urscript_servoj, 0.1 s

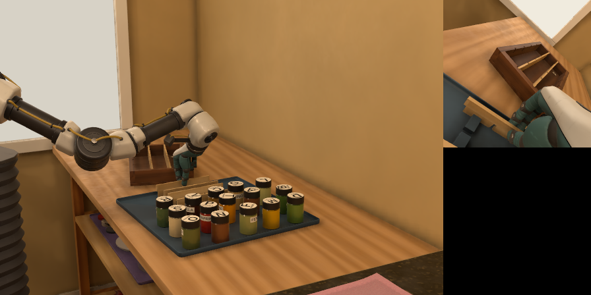R joints 41 49 66 82 -100 -76, 492 -484 42, 3 7 -100, 39 92 7, 1, tips 15 39 125, 21 55 126, 4 56 126, -10 40 66, -21 39 60. Torso joints 252. Base. Camera -860 -1678 637, 76 59 -26, 61 -79 -1
servoj([0.7138, 0.8597, 1.1455, 1.4395, -1.7415, -1.3254])
rq_move(253)
set_thumb([0.015, 0.039, 0.125])
set_index([0.021, 0.055, 0.126])
set_middle([0.004, 0.056, 0.126])
set_ring([-0.010, 0.040, 0.066])
set_little([-0.021, 0.039, 0.060])
set_torso([0.252])
set_base([0.000, 0.000, 0.0000])

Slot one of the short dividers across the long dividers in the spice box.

rq_move(254)
set_thumb([0.016, 0.051, 0.120])
set_index([0.021, 0.050, 0.124])
set_middle([0.004, 0.054, 0.125])
set_ring([-0.011, 0.040, 0.066])
set_base([0.000, 0.000, 0.0001])
